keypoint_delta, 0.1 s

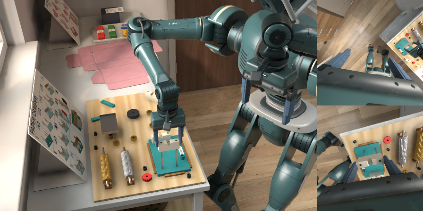R -2 913 1056, 0 100 1, -98 0 -19, 73. L 239 587 789, 0 100 0, -66 0 75, 110. Base. Camera 1065, -2 58 81, 100 4 0

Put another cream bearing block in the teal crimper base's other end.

R500506500489500498511500502 L500500500 B500500500
